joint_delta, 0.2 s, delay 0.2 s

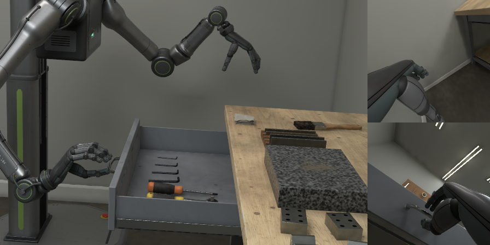R joints -35 38 77 29 78 17, 280 -614 50, 100 -1 -9, 9 1 100, 29, tips 18 32 148, 25 79 149, 5 80 149, -14 80 144, -33 82 130. L joints 41 17 102 14 -104 14, 729 265 200, 0 0 -100, -100 0 0, 114, tips 18 13 147, 25 -124 148, 5 -124 149, -15 -125 145, -33 -123 122. Torso joints 701. Camera 520 -2346 690, -1 96 -28, 100 2 6

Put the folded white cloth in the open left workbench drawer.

R479500496497525509500t500500500i500500500m500500500r500500500l500500500 L500500499500500500500
